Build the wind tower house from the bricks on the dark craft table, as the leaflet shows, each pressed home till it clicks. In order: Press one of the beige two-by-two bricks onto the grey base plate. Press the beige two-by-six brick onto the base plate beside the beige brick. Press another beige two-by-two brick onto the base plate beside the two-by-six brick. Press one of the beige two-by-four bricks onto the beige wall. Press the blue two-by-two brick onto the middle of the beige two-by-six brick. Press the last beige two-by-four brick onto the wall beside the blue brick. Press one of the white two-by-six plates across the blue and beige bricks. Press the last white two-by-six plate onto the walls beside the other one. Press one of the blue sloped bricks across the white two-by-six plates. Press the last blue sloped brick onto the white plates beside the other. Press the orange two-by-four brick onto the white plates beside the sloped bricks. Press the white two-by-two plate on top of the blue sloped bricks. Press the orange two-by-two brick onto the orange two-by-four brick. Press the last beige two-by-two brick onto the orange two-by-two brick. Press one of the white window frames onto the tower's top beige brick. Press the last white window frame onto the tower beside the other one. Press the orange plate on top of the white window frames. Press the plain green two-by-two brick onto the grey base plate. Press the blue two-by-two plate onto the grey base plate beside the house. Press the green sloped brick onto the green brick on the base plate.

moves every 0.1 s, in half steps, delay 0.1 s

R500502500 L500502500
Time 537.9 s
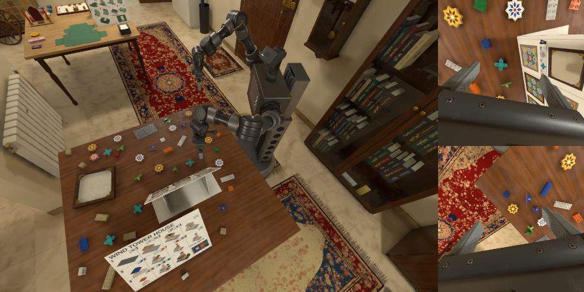C556 R476711519500600500507500400110e533625558 L485734398500600500508500400110e542654376

B500500496
B500500488
B499500476
R500504506 L498500506 B498500464
B498500453
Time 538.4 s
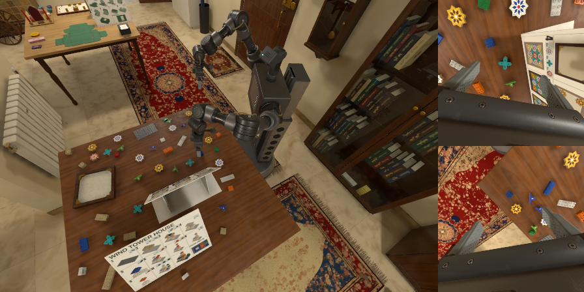C556 R478711524500600501503501400110e535625560 L481734403500600500503500400110e538654377

B498500444
R494506512 B497499437
L490504514 B496499431
B496499425
B496499421
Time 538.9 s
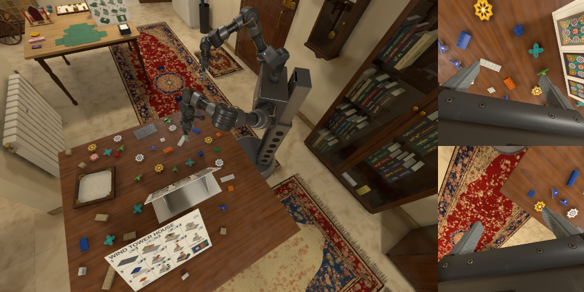C556 R488710551500600501480501402110e549625575 L464734433500600501481501402110e513654397

R494506518 L494500516 B496499420
B495499420
B495499423
B496499427
B496499432
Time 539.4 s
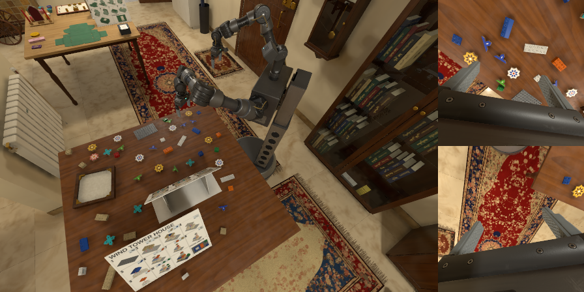C556 R508712588500600499453499412110e574625589 L451734481500600499453499412110e488654430

B496499440
B496499449
R498502496 L498504496 B497499459
R498508512 L500504510 B498498470
L502502514 B499498481
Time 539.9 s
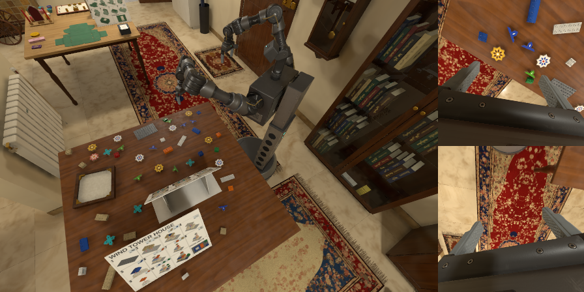C556 R528710600500600501437501423110e595624591 L451734507500600501437501422110e477654452

R500508514 L502502512
R498506506 L500502504 B496498498
B491498497
B484499491
B478499486
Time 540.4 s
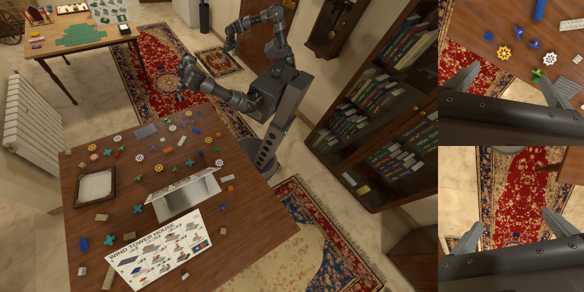C556 R531712603500600499435500424110e598625590 L453734511500600499435500424110e476654454

B472499480
R506504508 L504500508 B466500474
B461501469
R502502512 L500498512 B455501467
B450502467
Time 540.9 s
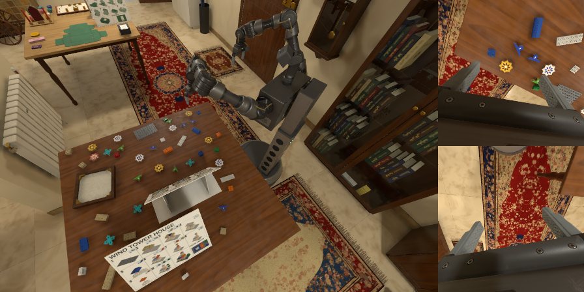C556 R552710593499600501432500427110e612625580 L469732505499600501432500427110e486655450

B446502466
B443503466
B438503464
B434504463
B431504465
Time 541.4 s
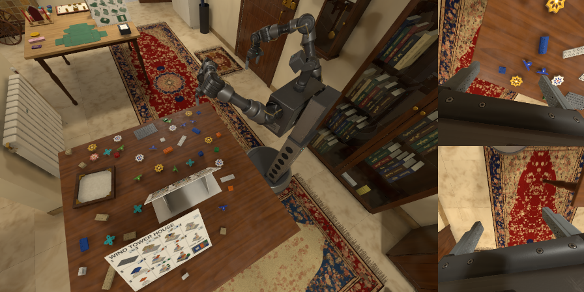C556 R580712582501600499424500435110e643625560 L488735502501600499425500434110e504655443

B428504466
B429504468
B427504466
B426504469
B423504471
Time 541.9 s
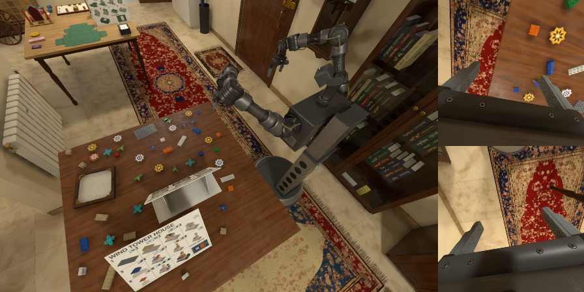C556 R620712558500600500416500445110e679624529 L519735491500600500416500445110e525654432

B425504468
B427504471
B429504471
B431503473
B433503475
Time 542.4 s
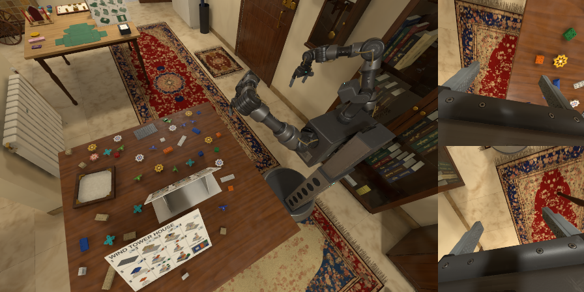C556 R657711527500600500410500456110e713622490 L548733474500600500410500456110e545653411

B434503473
B438503476
B443502478
R492512514 B448502480
B452502482
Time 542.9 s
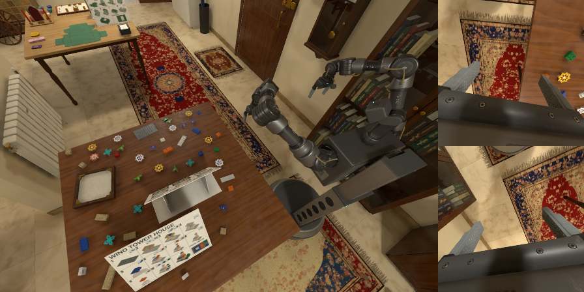C556 R684712500500600499406500466110e734624458 L570734459500600500406500466110e561654398

L496500490 B456501486
R504500498 B462501489
B467501490
B473501492
B479500497
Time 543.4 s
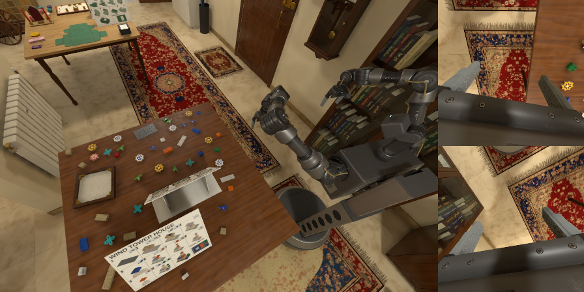C556 R699711480500600500404500472110e747625434 L582734446500600500404500472110e570654387

B485500499
B491500499
hold
hold
L500504504
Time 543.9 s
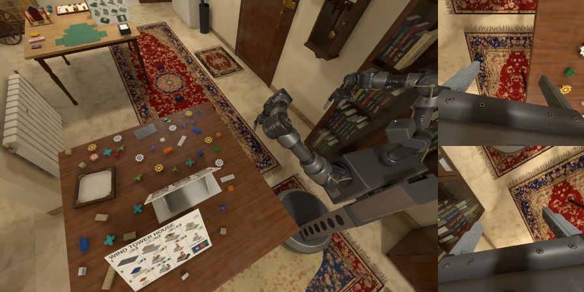C556 R700711474500600500404500473110e749625427 L584734441500600500404500472110e573654381

hold
hold
hold
hold
hold
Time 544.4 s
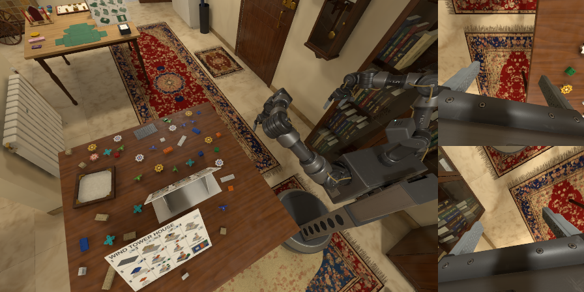C556 R700711475500600500404500473110e750625427 L584734442500600500404500473110e573654382

hold
hold
hold
B498500498
B493500492
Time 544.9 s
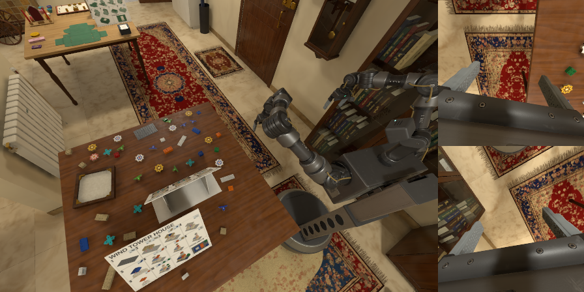C556 R701711475500600500404500473110e750625427 L584734442500600500404500473110e573654382

B486500484
B478500478
L504498496 B472501472
R504500496 B466501465
L502500500 B460501458
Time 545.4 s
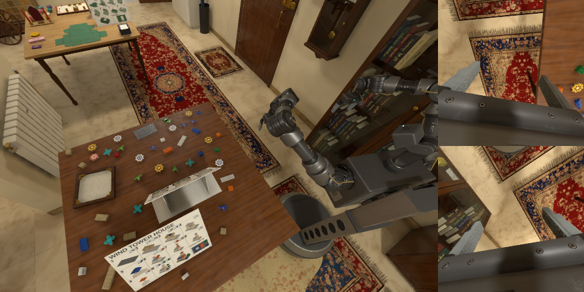C556 R715711465500600500402500482110e758625415 L596734443500600500402500482110e578654384

R502502498 L502502500 B454502452
B448502443
B444503438
L502498496 B440503433
B436504429
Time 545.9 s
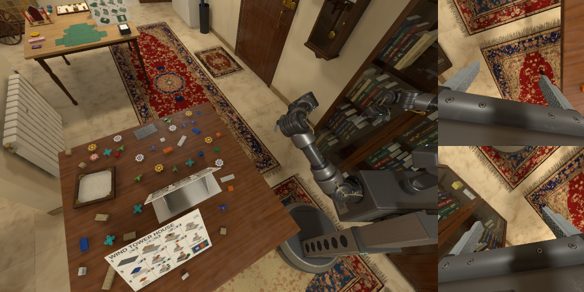C556 R744711435500600500400500502110e775625379 L623734438500600500400500502110e593654384

B433504425
R500500498 L500502498 B430505421
B430505421
B428506420
B427506420
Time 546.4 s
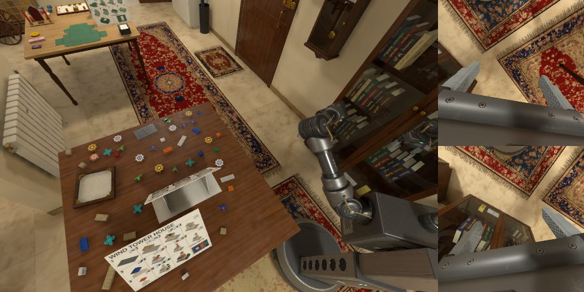C556 R774711385500600500405500531110e787624323 L659733422500600500405500531110e613654380

B427506419
B428506421
R498502498 B429506422
B432505426
B435505429
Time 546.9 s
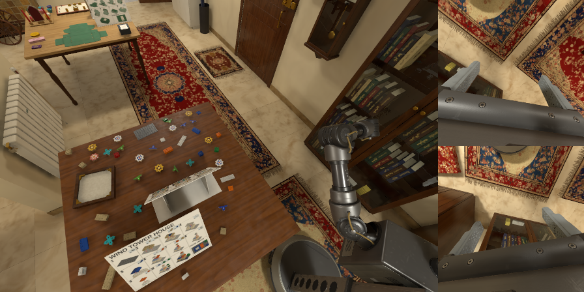C556 R787711325500600500419500558110e782624263 L689733396500600500418500558110e633654369

B437505432
R498502502 B441504436
B447504443
B452503449
R502504506 L500506506 B456503455
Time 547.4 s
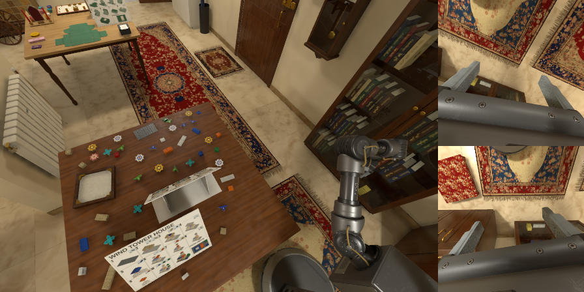C556 R785711275500600500436500577110e763624215 L707733368500600500435500576110e647654355

B463502462
B469502469
R502504504 L500504502 B475501478
B483501486
R500504506 L498504504 B490501492
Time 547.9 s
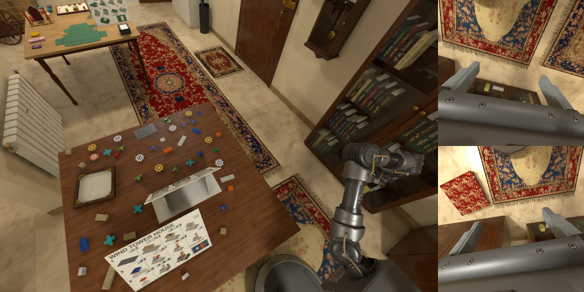C556 R778711249500600500446500584110e747624190 L713733352500600500446500584110e653654346

B495501496
B496501500
B492501502
B486501505
B480500510
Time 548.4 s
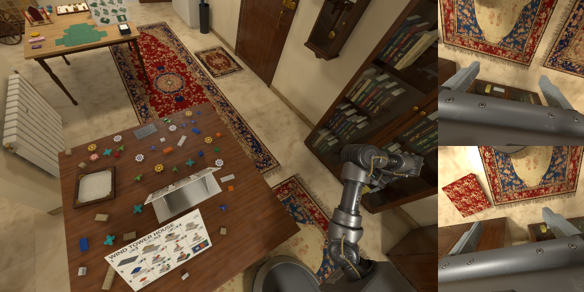C556 R776711248500600500447500585110e743625186 L712734350500600500447500585110e651654344

B473500516
B467500520
B462499524
B456499527
L496502498 B451498528
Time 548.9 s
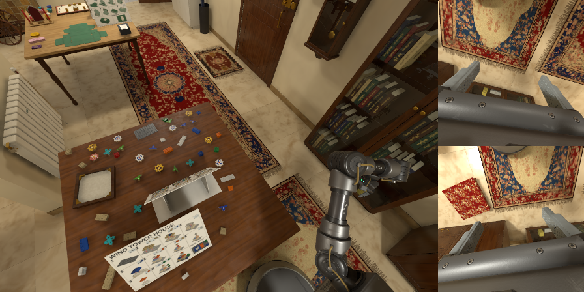C556 R759711243500600500444500583110e730625181 L691734343500600500444500583110e633654335

B446498529
R496500498 L496500498 B442497530
B439497529
B435497529
B433497529
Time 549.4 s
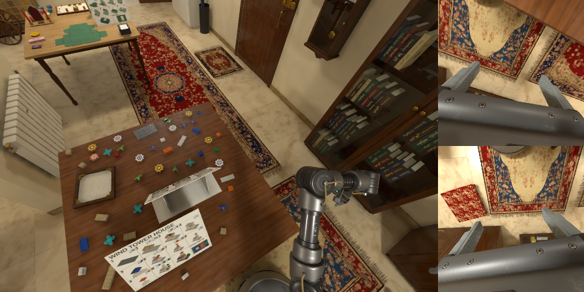C556 R729711235500600500436500577110e707625172 L652734329500600500436500577110e596655317

R500502498 B430496530
B428496529
B426496528
B426497526
B426497526
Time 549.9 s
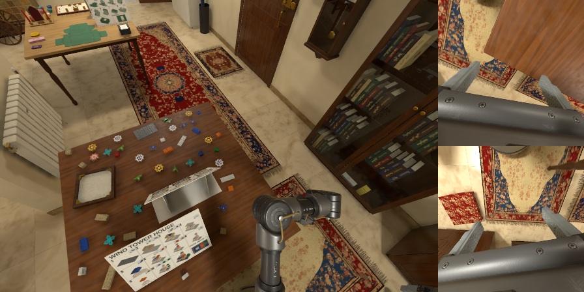C556 R692711222500600500428500569110e679625157 L605734306500600500428500569110e552655288

B426497527
B427497527
B427497526
B430497525
B431497525
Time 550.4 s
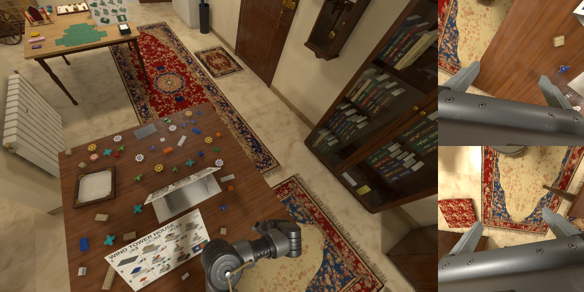C556 R657711203500600500421500561110e651625137 L562734277500600500421500561110e511655253

B435498523
B438498522
B442498521
B446498519
R502504500 L504504502 B451499516
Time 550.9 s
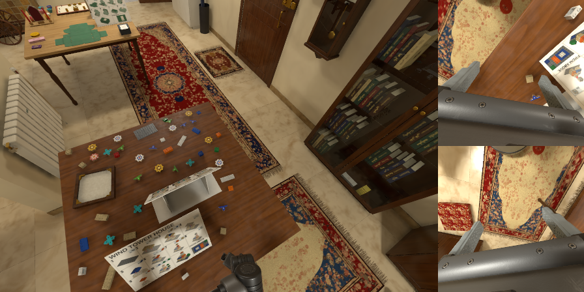C556 R630711184500600500415500553110e629625117 L527734248500600500415500553110e478655219

B456499514
L504502500 B461499513
B466499512
B472499510
B478500506
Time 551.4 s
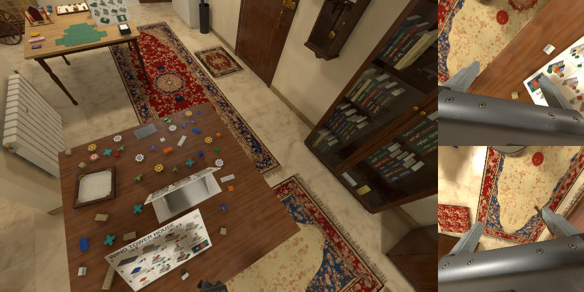C556 R613711170500600500412500548110e615625102 L507733228500600500412500548110e458655195

B483500503
B489500502
hold
B503500507
B509500518
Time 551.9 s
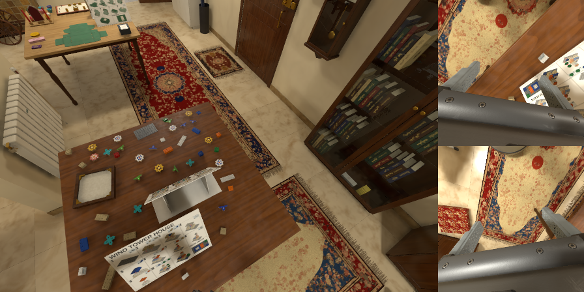C556 R609711165500600500412500547110e611625096 L503733222500600500412500547110e453655187

R500504506 L498506504 B514500532
B520501543
B525501553
R496502502 L496504502 B530502563
R498504504 B535503571
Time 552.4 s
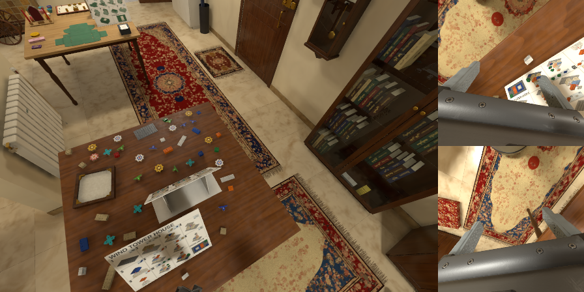C556 R600711184500600500407500536110e611625113 L486734226500600500406500535110e443655186

B538503575
B539504577
R498502500 B541504580
B541504579
B540504577
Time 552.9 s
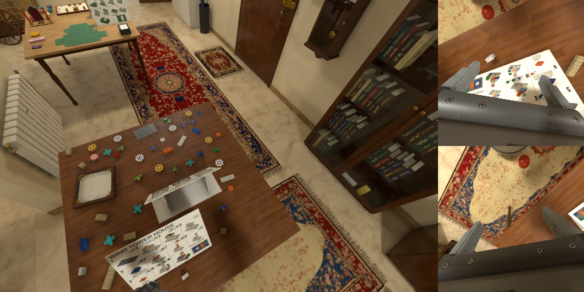C556 R570711219500600500400500508110e601625153 L449734228500600500400500507110e420655176

B539504576
B538504571
B534503564
B531503557
B526502548
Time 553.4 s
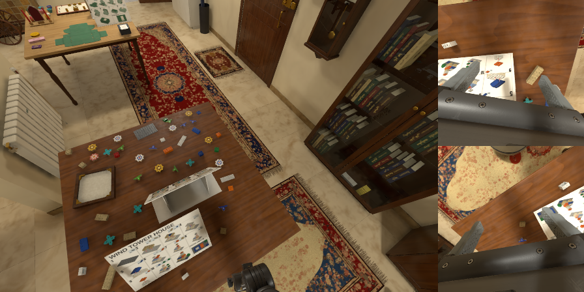C556 R533711244500600500402500480110e581625189 L414734220500600500402500480110e400655162

B521502539
R504502498 L502500500 B515502529
L504500500 B509501519
B504501508
R506500498 L504500500
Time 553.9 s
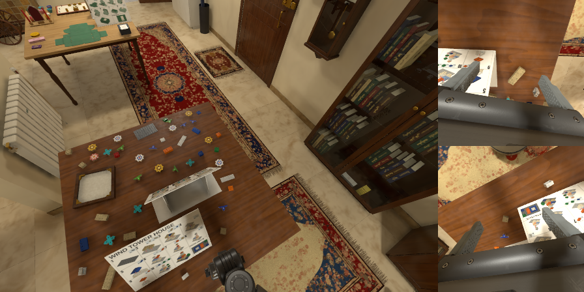C556 R516711251500600500405500469110e568625205 L401734214500600500405500469110e392655153

hold
hold
hold
R500512506500520500460 L488526514504506500460 B500500500
R502520512500540500460 L475550527506512500460
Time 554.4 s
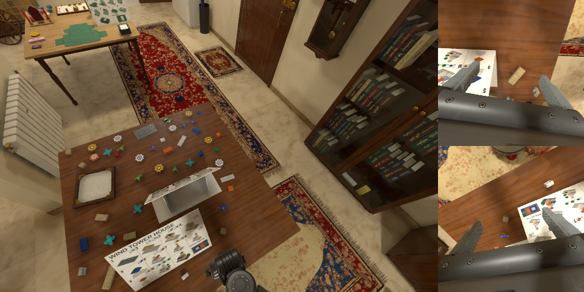C556 R517711251500600500405500470110e568625205 L401734214500600500405500469110e393655154

R502530518500558500460e509520536 L463576539508518502460
R502534520500566500460e515530550 L457588549512520502460e477558521
R502538520500572500460e515536556 L453594551514522502462e471576521
R504536520500572500469e513540554 L453592551514522500500e471582521
R502534520500572500500e511542554 L453592551514522500500e477580521
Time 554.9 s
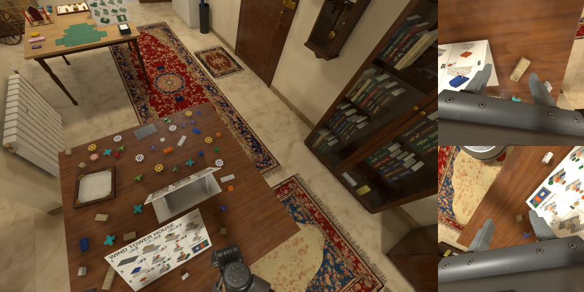C556 R517718256500600500403500523059e570631215 L392753225500600509401501485061e388667159

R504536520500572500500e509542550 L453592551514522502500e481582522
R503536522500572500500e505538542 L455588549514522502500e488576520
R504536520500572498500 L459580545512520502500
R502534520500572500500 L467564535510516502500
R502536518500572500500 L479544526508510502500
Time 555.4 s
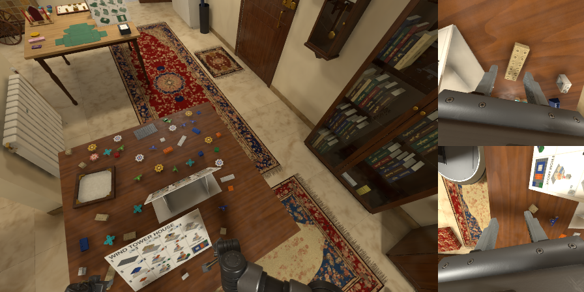C556 R518726261500600500431501572049e572641228 L381773236501598517400501502049e384687165

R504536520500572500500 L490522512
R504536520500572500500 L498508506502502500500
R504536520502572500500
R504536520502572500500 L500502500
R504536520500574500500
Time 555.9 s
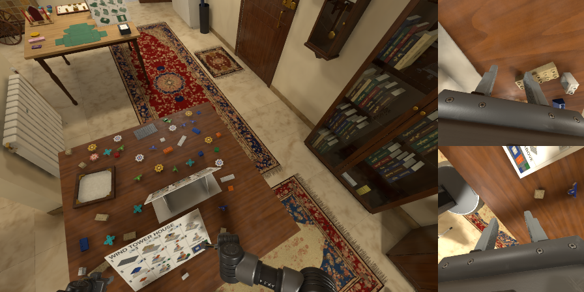C556 R518735266500600500493500600049e572650235 L379778239502598520400500507049e385691167

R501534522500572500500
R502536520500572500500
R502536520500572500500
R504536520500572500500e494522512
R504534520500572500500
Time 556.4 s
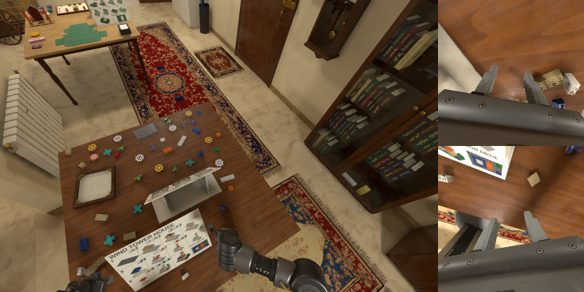C556 R519743271500600499548501588049e572660241 L378778239502598520400500507049e385691167

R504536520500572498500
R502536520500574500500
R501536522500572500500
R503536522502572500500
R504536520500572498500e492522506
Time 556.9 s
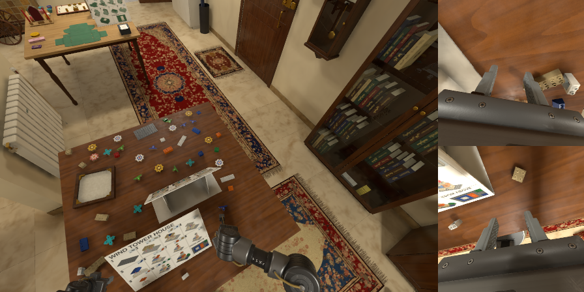C556 R519752277500600499593501537049e571668245 L378778239502598520400500507049e385691167

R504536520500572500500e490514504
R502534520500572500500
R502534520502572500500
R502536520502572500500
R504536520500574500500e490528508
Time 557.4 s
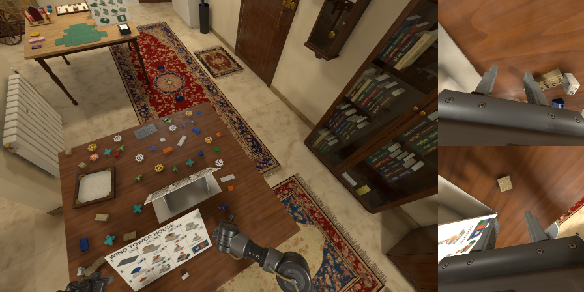C556 R520760282500600500597500475049e569676247 L378778239502598520400500507049e385691167

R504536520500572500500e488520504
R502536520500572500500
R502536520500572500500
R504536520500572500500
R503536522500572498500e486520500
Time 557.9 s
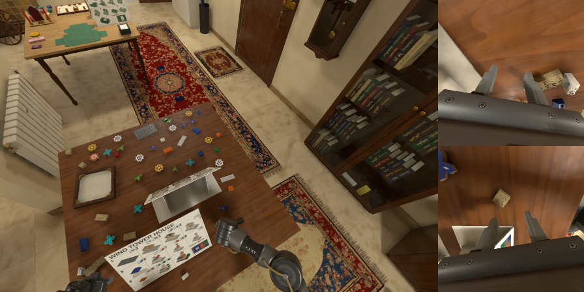C556 R520769287500600499563500422049e567684249 L378778239502598520400500507049e385691167

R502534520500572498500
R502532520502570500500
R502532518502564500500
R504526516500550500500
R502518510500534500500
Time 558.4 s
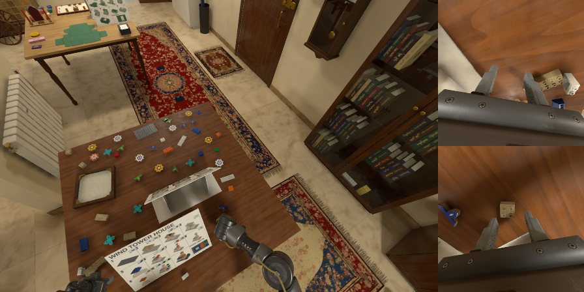C556 R521777292500600500509500400049e563693249 L378779239502598520400500507049e385691167

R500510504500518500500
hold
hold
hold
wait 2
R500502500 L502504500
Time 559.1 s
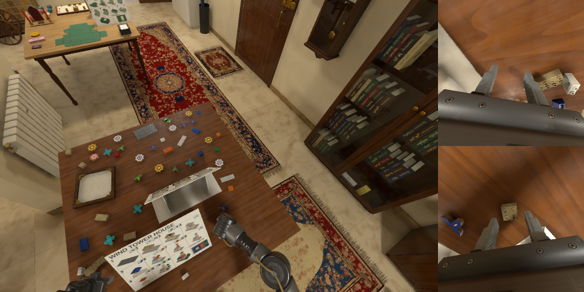C556 R521779293500600500497500400049e562695249 L378778239502598520400500507049e385691167

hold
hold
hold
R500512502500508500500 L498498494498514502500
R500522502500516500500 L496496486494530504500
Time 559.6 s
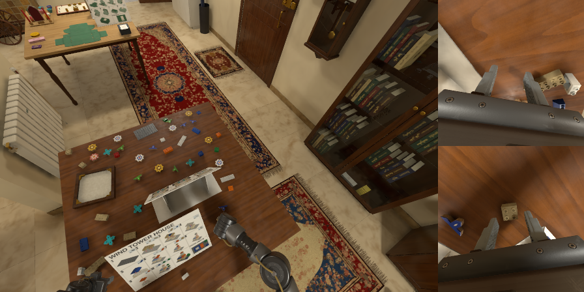C556 R521779293500600500497500400049e562696249 L379779239502598520400500508049e385691167

R500534502500516500500 L495494478490546506500e506488506
R502538504502510500500 L495494476486554508500e508494510
R502536502502506500500 L493492474486560508500e510494514
R502530502500502500460 L493494474486560508500
R500518500500500500460 L493494474486556508500
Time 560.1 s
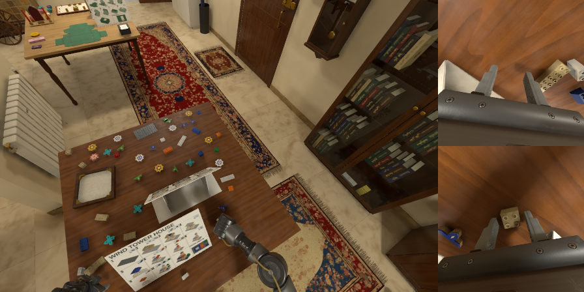C556 R521786294500600500487500401049e561701249 L377777234503600510413498549049e386690169

R500508500500500500460 L495494476488550506500
L494494482490538506500
R500502500500500500465 L498498488492526504500
L498500494
R500498498
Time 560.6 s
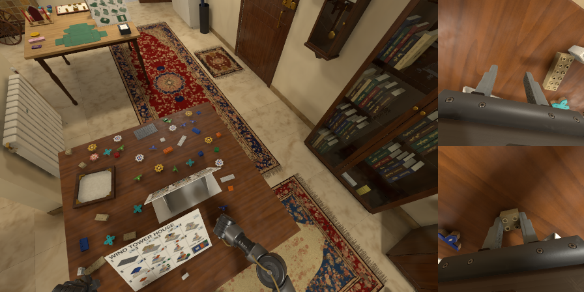C556 R521788294500600500487500401031e560702249 L376775229500600500435500576049e389687172

R504474494 L500502500500500500500
R508450484e534448507
R525446457e570428512
R540458429e600426512
R552470409e610438509
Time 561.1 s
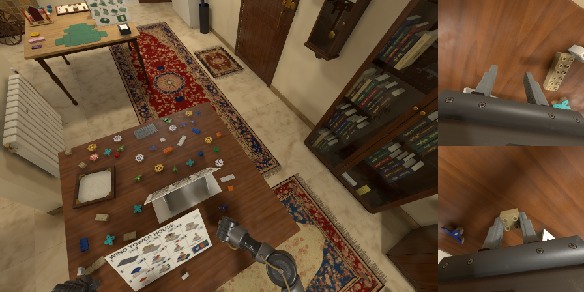C556 R523780290500600501487501401031e567695251 L376775229500600500435500576049e389687172

R554472403e602452502 L500500500
R554476407e584450494
R548476413e570450490
R538482429
R527488451
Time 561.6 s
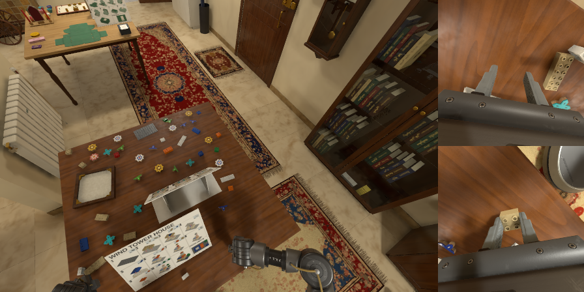C556 R537772266500600501487501401031e590682251 L376775229500600500435500576049e389687172

R517496474
hold
hold
hold
B503500501
